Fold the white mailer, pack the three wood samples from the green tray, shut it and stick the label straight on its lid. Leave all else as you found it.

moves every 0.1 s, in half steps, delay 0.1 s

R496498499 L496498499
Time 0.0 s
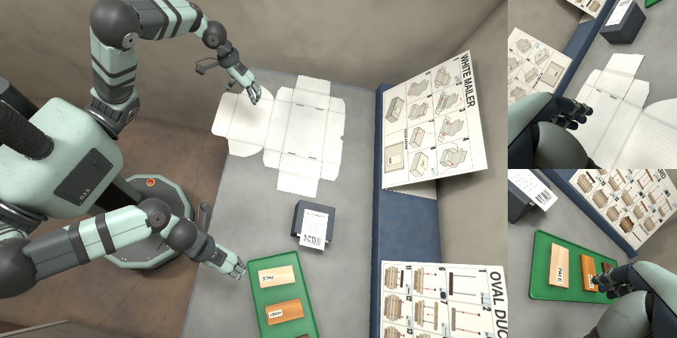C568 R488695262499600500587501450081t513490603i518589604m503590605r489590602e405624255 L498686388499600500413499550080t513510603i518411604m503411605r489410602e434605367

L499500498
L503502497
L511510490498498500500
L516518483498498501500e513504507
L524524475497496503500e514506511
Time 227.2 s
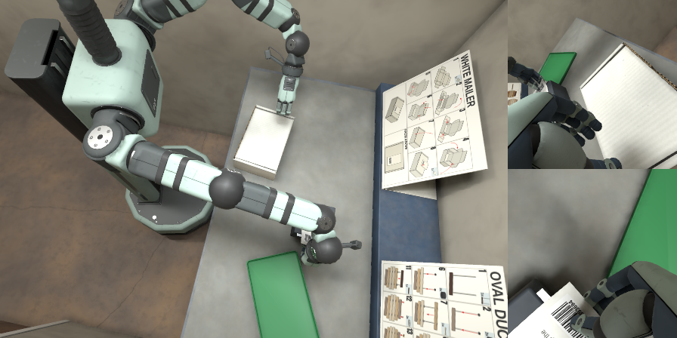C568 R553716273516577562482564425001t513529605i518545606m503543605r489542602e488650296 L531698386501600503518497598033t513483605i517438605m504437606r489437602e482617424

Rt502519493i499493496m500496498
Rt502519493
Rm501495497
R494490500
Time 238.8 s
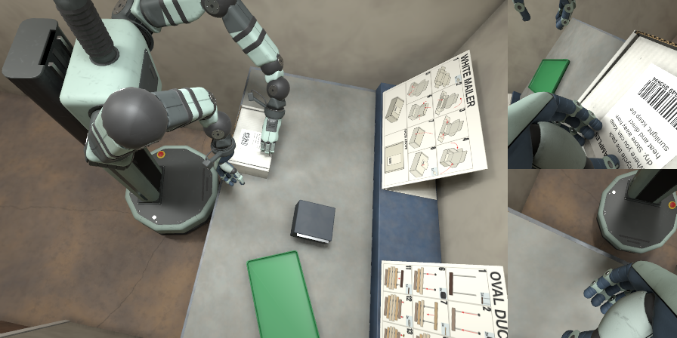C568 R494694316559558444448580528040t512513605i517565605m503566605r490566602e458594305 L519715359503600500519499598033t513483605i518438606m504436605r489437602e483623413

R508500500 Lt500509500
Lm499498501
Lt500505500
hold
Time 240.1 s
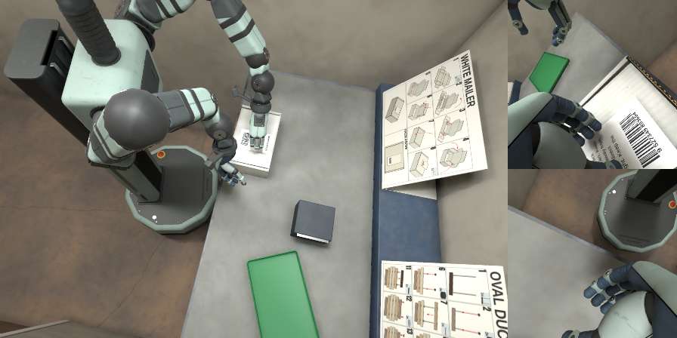C568 R495694316559558444447580528040t512513605i517565605m503566605r490566602e457594305 L506712363501600503507497600035t512485604i517437605m503437605r489437602e476611415

L496538502
hold
R498500500 L496500506
L490480508i500498501m500498501
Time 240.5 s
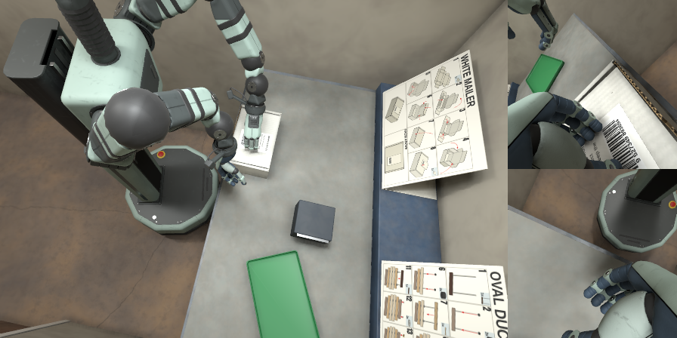C568 R495694316559558444447580528040t512513605i517565605m503566605r490566602e458594305 L504716363501600502507498600033t512484605i518439605m503439604r489437602e477612415

L474474510i500498501
L456480511i500499500
L458508509i500501500
L478534506i500501500
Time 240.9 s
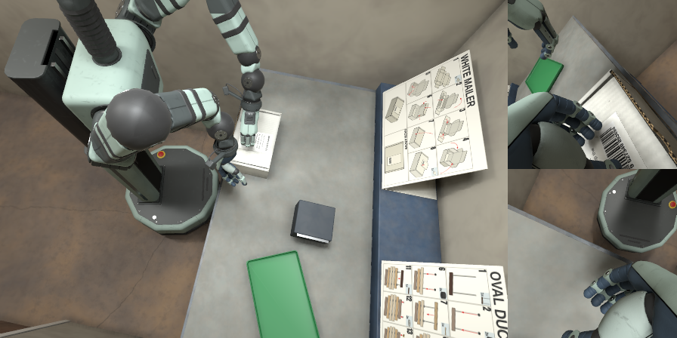C568 R495694316559558443447580528040t512513605i517565605m503566605r490566602e457594305 L499712365500600503507497600035t512484605i518437605m503437605r489437602e474608415

L494536504
hold
hold
L500514504i500498500
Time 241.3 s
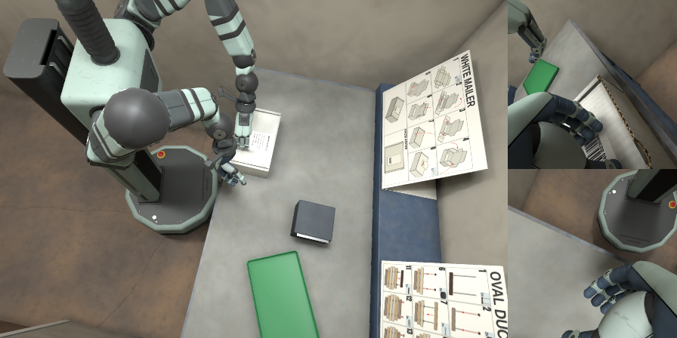C568 R495694316559558444447580528040t512513605i517565605m503566605r490566602e458594305 L497716365500600502507498600033t512484605i518439605m503438605r489437602e475610415

hold
Li500497501
L500512506
L502486508i499496501m500498502
L504448510i499495501m500497502
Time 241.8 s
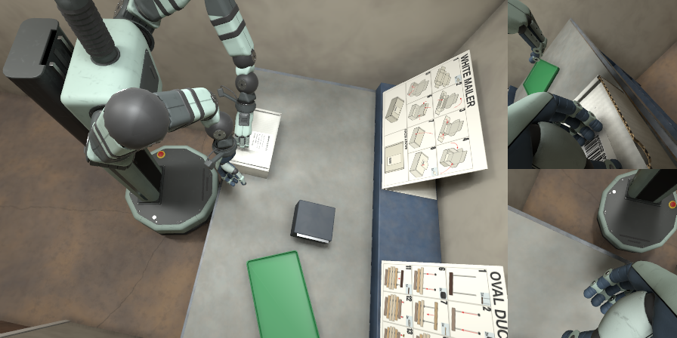C568 R495694316559558443447580528040t512513605i517565605m503566605r490566602e458594305 L497715366500600503507497600035t512484605i518437605m503437605r489437602e475609415

L512424524t500503500i500496500m500496500r500497500
L521426548t500501500i500501500m500500499r500499500
L531440569t500504500i500499500m500498499r500497500
L541450579t500501500i500501500m500500499r500499500
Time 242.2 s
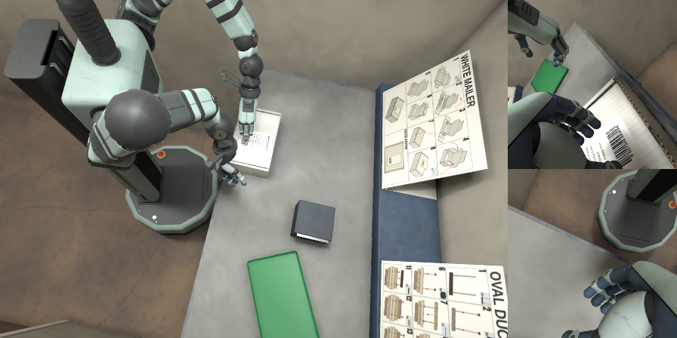C568 R495694315559558444447580528040t512513605i517565605m503566605r490566602e457594305 L502701374500600503507497600038t512486605i517435606m503435605r489435602e469601423

L543456581t500504500i500497500m500496500r500496500
L543456579t501500500i500499500m500500501r500499500
L541454579t500503500i500496500m500497501r500497500
L539456577t500506500i500494500m500494500r500494500
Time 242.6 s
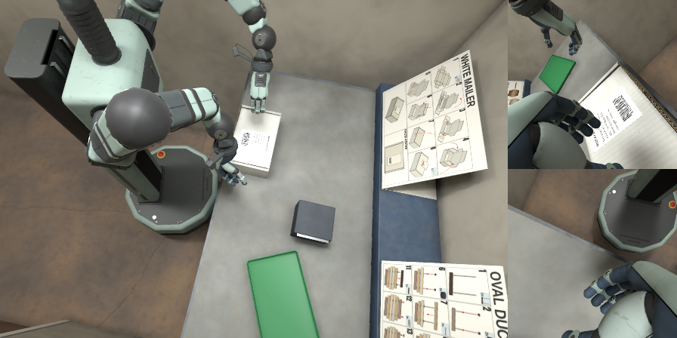C568 R496694316559558443447580528040t512513605i517565605m503566605r490566602e458594305 L511692390500600503507497600043t512488605i517433606m503433606r489432602e467599435

L527470557t500509500i500492500m500492500r500492500
L512486526
hold
hold
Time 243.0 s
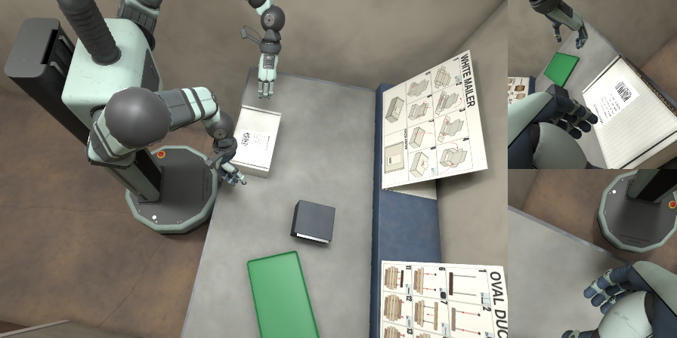C568 R495694316559558443447580528040t512513605i517565605m503566605r490566602e457594305 L515688398500600503507497600059t512497605i517425606m503425606r489424602e466599439

hold
hold
hold
hold
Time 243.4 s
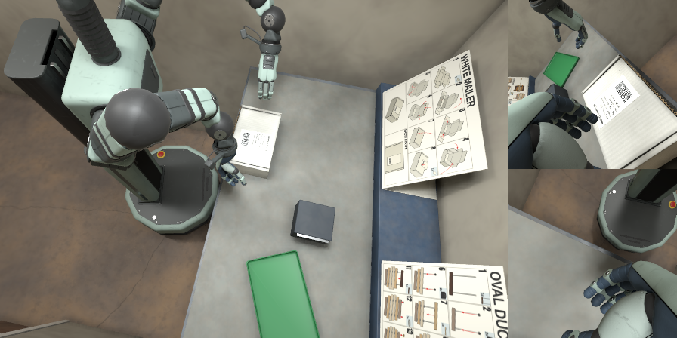C568 R495694316559558443447580528040t512513605i517565605m503566605r490566602e457594305 L515688397500600503507497600059t512497605i517425606m503425606r489424602e466599439

hold
hold
hold
hold
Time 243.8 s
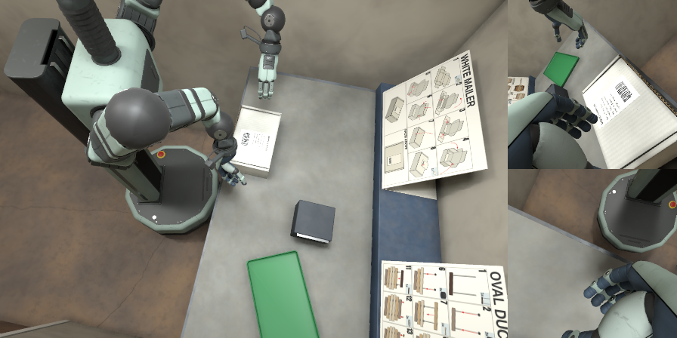C568 R495694316559558443447580528040t512513605i517565605m503566605r490566602e458594305 L515688397500600503507497600059t512497605i517425606m503425606r489424602e466599439

hold
hold
hold
hold
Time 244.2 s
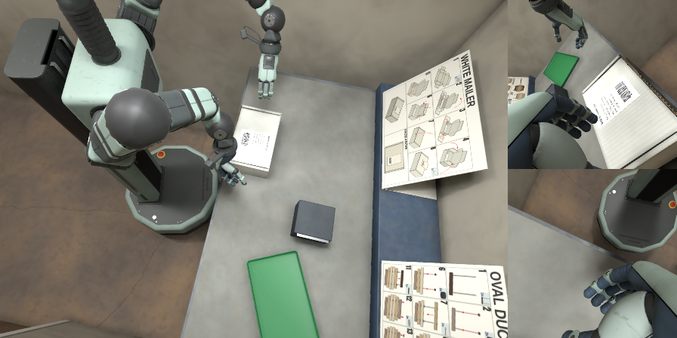C568 R495694316559558443447580528040t512513605i517565605m503566605r490566602e458594305 L515688397500600503507497600059t512497605i517425606m503425606r489424602e466599439

done
